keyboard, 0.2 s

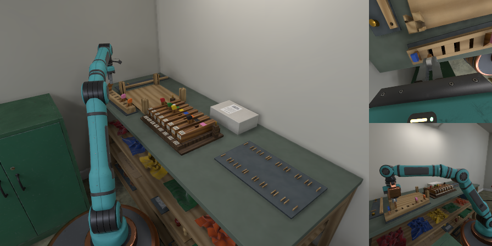R -530 623 1624, 0 100 0, 60 0 -80, 9. Base. Camera 1610, 0 51 86, 100 1 0

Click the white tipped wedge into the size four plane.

> d26 r22 s19 e11 x9
